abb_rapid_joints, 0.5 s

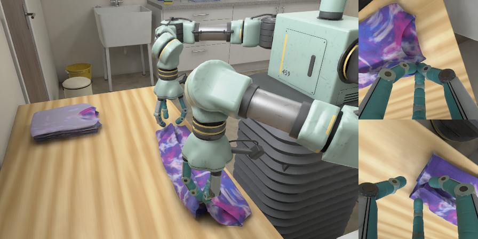R joints 88 36 -87 110 -128 113 127, 466 -149 50, 0 0 -100, 0 100 0, 44, tips 0 -31 146, 25 14 146, -25 15 146. L joints 89 43 -81 95 -132 122 100, 527 247 93, 0 0 -100, 0 100 0, 0, tips 0 6 148, 8 -7 147, -7 -1 146. Torso joints 263. Base. Camera 731 632 509, -31 -82 -49, -93 36 0
T_ROB_R: MoveAbsJ [87.7,36.2,-86.7,109.7,-128.3,112.6,126.6], vmax, fine, tool0;
T_ROB_R: g_MoveTo 43.5;
T_ROB_R: Set_thumb [0.0,-31.3,146.3];
T_ROB_R: Set_index [25.2,14.2,146.3];
T_ROB_R: Set_middle [-25.1,14.7,146.4];
T_ROB_L: MoveAbsJ [89.4,43.1,-81.0,94.8,-131.9,121.8,99.9], vmax, fine, tool0;
T_ROB_L: g_MoveTo 0.0;
T_ROB_L: Set_thumb [0.0,6.3,147.6];
T_ROB_L: Set_index [7.7,-7.0,147.2];
T_ROB_L: Set_middle [-6.6,-0.5,145.7];
Set_torso [263.2];
Set_base [0.0,0.0,0.0];

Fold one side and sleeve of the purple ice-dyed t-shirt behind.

T_ROB_R: MoveAbsJ [90.9,38.5,-87.7,102.3,-126.0,112.8,116.9], vmax, fine, tool0;
T_ROB_R: g_MoveTo 53.9;
T_ROB_R: Set_thumb [0.0,-35.1,146.3];
T_ROB_R: Set_index [30.2,17.9,146.8];
T_ROB_R: Set_middle [-30.4,17.6,146.2];
T_ROB_L: g_MoveTo 24.8;
T_ROB_L: Set_thumb [0.0,-17.3,132.0];
T_ROB_L: Set_index [-19.0,11.3,125.2];
T_ROB_L: Set_middle [19.0,11.0,125.6];
